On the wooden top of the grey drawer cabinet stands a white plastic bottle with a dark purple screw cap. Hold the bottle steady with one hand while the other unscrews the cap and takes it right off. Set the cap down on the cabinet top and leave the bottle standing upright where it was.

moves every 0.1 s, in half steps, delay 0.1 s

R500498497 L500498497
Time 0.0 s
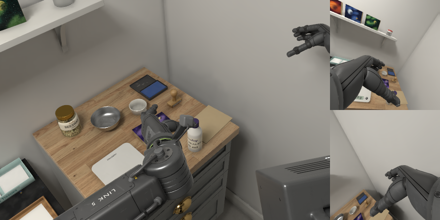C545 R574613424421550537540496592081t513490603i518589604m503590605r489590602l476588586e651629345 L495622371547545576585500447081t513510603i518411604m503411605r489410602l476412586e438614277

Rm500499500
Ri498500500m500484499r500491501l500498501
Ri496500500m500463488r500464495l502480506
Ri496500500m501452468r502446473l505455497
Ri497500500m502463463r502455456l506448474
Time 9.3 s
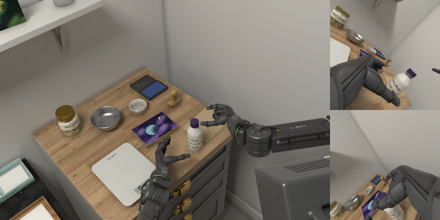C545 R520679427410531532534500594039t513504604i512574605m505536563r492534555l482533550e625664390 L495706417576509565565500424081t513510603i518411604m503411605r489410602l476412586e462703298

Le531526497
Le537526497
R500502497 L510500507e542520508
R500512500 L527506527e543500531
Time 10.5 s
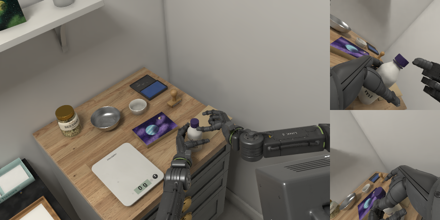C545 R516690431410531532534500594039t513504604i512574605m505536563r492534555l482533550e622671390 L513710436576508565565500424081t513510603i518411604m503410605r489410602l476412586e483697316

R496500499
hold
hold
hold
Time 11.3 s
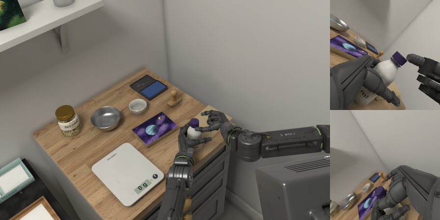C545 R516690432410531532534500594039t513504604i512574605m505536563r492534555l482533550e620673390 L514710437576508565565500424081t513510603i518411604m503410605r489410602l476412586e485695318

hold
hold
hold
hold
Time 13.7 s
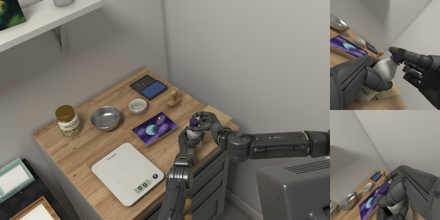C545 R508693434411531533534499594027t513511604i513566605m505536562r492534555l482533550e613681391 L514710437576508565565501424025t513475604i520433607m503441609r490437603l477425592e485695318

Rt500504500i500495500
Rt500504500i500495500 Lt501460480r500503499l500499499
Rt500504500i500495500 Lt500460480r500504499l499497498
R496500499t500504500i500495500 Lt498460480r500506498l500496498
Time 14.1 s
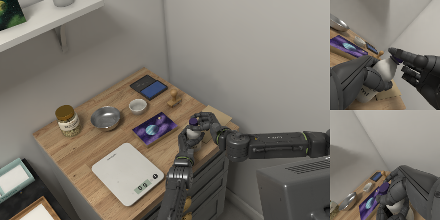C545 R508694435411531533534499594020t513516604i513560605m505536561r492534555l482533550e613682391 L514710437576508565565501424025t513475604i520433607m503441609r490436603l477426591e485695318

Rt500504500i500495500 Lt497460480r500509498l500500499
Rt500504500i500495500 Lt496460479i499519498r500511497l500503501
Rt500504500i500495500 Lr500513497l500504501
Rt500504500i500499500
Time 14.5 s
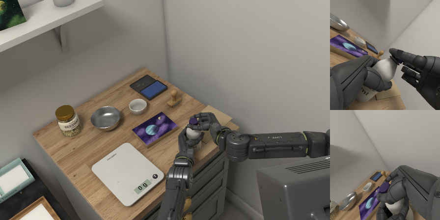C545 R508694435411531533534499594013t513520604i513556606m505536560r492534555l482533550e612682391 L514710437576508565565500424025t512474604i520433607m503441609r489436602l477425591e485695318

Rt500504500
Rt500501500i501496499 Lt502461481r501504500l500504502
Rt502519494i504477492m500501501r500500499l501500499 Lt501461480r501506499l501506503
Rt504536482i508462478m500501498r500500497l501500498 Lt500461480r502508499l501508503
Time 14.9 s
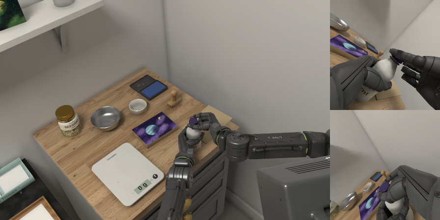C545 R508694435411531533534499594011t513522605i513555606m505536560r492534555l482533550e612682391 L514710437576508565565500424025t512474604i520433607m503441609r489436603l477426591e485695318

Rt507546469i510456465m500500498 Lt497460479r501511498l502511503
Rt507544470i509458466m500500498l500500498 Lt496459479r501512497l501511502
Rt507544470i510459468m500500498r500500498l500500498 Lt495458478i499517498m500513496r500513496l500508502
R501496496500496500500i509460469m500500499r500500498
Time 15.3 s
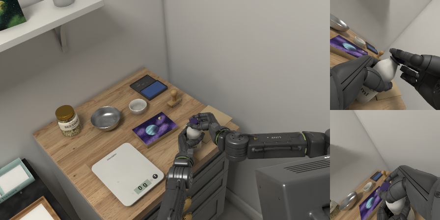C545 R507694435411531532534499594005t514527603i514549604m505539555r492534553l482533548e612682391 L514710437576509565565501424024t512476604i521435607m503443608r490438603l477426592e485695318

R500496497500488500500t506542471r500500498l501500498e513500493
R501496499500476500500 Lt502460480r500501499
R501496499500462500500r500500498l500500498 Lt501459480r499501499l501508502
R503496500500452500500 Lt500459479r499502499
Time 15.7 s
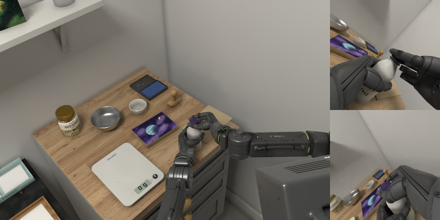C545 R507694435408531524525499597005t514528603i514550604m505540554r492534551l483533546e614681391 L514710437576509565565501424024t512475604i521434607m502442608r490437602l476425592e485695318

R501496499500444500500 Lt497459479r499505498l501509502
R501496499500440500500m500498500r500501498l500501498 Lt496458478r500507498
R501496499500438500500 Lt495458478r501509498
R501496499500442500500
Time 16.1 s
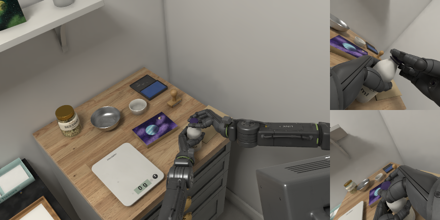C545 R507694434405531495494499600004t515528603i514549604m505539551r492534548l482534544e620674390 L514710437575509565565501424025t512476604i521434607m502442608r489437602l476426592e486695318

R501494496500446500500
R501494499500450500500r499501499l500501500
R504492499499450501500
R506492500500446500500
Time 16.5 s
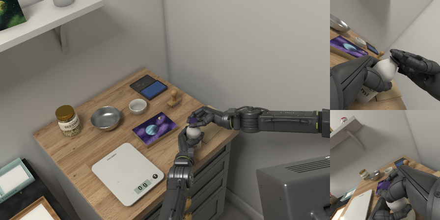C545 R507694434411531467465499594002t516528603i514549603m505538549r492535547l482535543e619665394 L514710437575509566566501425024t511476604i521434607m502442608r489437602l476426592e486695318

R506494497501440499500
R504494496500436497500
R501494496500436497500
R500494497500436497500
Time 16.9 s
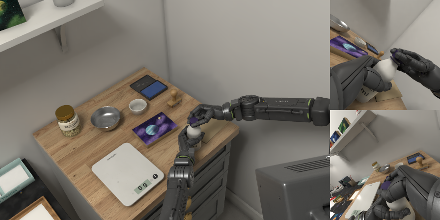C545 R508694433426530440437499578003t517528603i514549604m505538549r491535547l482535543e612659398 L514710437574509566566501425024t511476604i521435607m502442608r489437602l476425592e487695318

R500494497501438499500
R500494497500440500500
R500494497499448499500
R501494499499458499500
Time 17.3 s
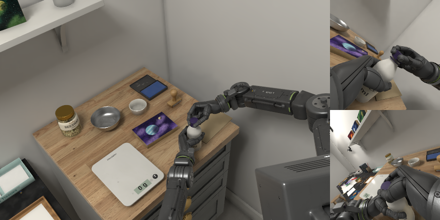C545 R509694432451531419414499551003t516528603i514549603m505538550r491535547l482535543e599660403 L514710437575509565565500424024t510475604i521435607m502442608r489437602l476425592e486695318

R500494497500472500500
R500494497500486500500
hold
hold
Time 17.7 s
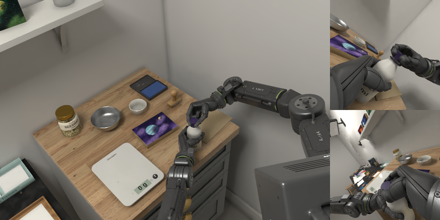C545 R509694432464531412407499538003t516528603i514549604m505538550r491535547l482535543e588661405 L514710437576509565565500424024t510475604i521435607m502442608r489437602l476425592e485695318

hold
R501494499t501528486i505473485m500500502r500501500
R503494500t500505499i501495499m500500501r500501500
Rt500499500i500501500r500499500
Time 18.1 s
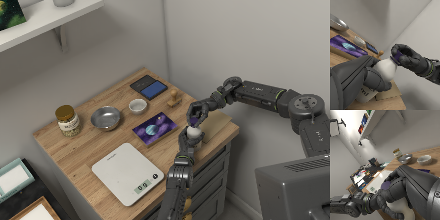C545 R509694432464531412407499538004t516527603i514548604m505538550r491536547l482535543e588661405 L514710437576509565565501424024t510475604i521435607m502442608r489437602l476425592e485695318

R503494503t500499500i500502500r500499500
Rt501500499i500502499
R503496503t501499499i500501499
R503498503t499492500i499508500m500499504r500500502l500499502
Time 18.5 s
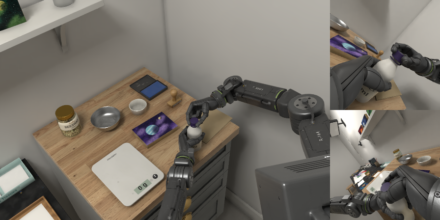C545 R509693433464531412407499538009t516524604i514553604m505538551r491535547l482535543e588661405 L514710437576509565565501424024t510475604i521434607m502442608r489437602l476425592e485694319

Rt498485500i499517501m500498506r500499503
R501500501t497484501i499519501m500499505r500499506l501498505
R501500501500502500500t498492501i499511501m500500505l500499502
R500498500500512500500t499499500i500501500m500500505l501498503
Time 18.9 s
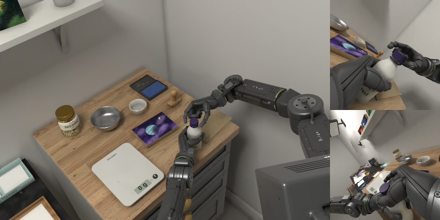C545 R510693433464531412407499538031t514509604i513570605m505537556r491534551l482533546e587661405 L514710437576509565565501424024t510475604i521435607m502442608r489437602l476425592e485695318

R501498499500528497500i500496500m500500505r500500502l501499502
R504498499501548496500m500500504r500500502l501499502
R506496497503566497500
R506496494504578496500l500500501
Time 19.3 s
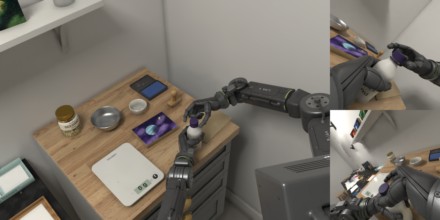C545 R509693434449532420416500554029t513511604i513568605m505537562r492534555l482532549e595660404 L514710437576509565565501424024t510475604i521435607m502442608r489437602l476425592e485695318

R504496493507584493500
R504496493508586489500l500501501
R503494492508586486500
R504492493510584482500e535462484
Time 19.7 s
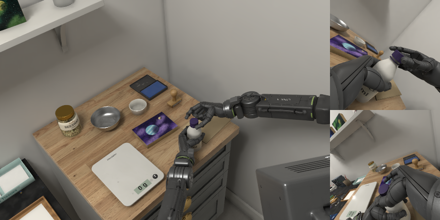C545 R509693435420537453450501587029t513511604i513568605m505537562r491534555l482533550e614657397 L514710437576509565565501424024t510475604i521435607m502442608r489437602l476425592e485695318

R504492493510584476500e513470496
R506498491506580463500e489480506
R506502489500576455500e460480520
R504498490494568446500e431468533
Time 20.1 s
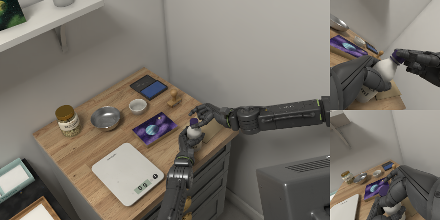C545 R509692435414551496496500600029t513511604i513568605m505537562r491534555l482533550e618651395 L514710437576509565565501424024t510475604i521435607m502442608r489437602l476425592e485694319

R503494492490562439500
R499492493486554432500e388440539
R496490493480544427500e376428532
R489492494473532422500e363408519
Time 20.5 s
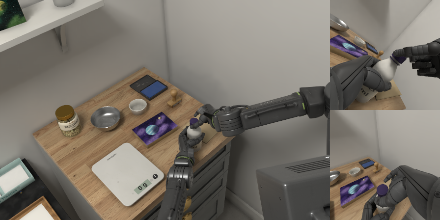C545 R510693435439577519531501595029t513511604i513568605m505537562r491534555l482533550e606645401 L514710437576509565565501424024t510475604i521435607m502442608r489437602l476425592e485694319

R486492497470524422500e353390501
R487492499471516432500e367394486
R490490501477510449500e392420481
R493492501486504469500e433454485
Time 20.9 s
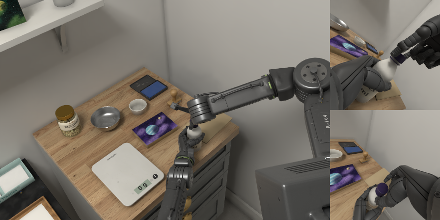C545 R510693434478597511544500590029t513511604i513568605m505537562r491534555l482533550e583629403 L514710437576509565565501424024t510475604i521435607m502442608r489437602l476425592e485695318

hold
hold
hold
hold
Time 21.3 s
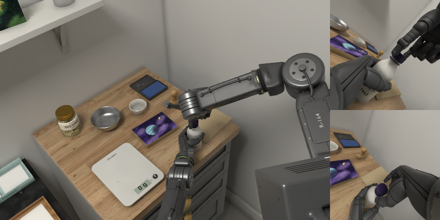C545 R510692435488599506545500589029t513511604i513568605m505537562r491534555l482533550e575623401 L514710437576509565565501424024t510475604i521435607m502442608r489437602l476425592e485695318

hold
hold
R499500499
hold
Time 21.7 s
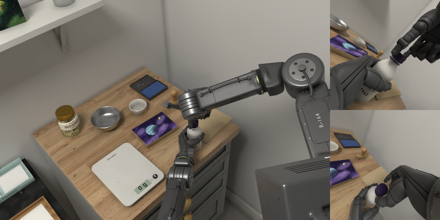C545 R510692435488599506545500589029t513511604i513568605m505537562r491534555l482533550e575623401 L514710437576509565565501424024t510475604i521435607m502442608r489437602l476425592e485695318

hold
hold
R499500496t500505501i500495500
R500502494e494492497
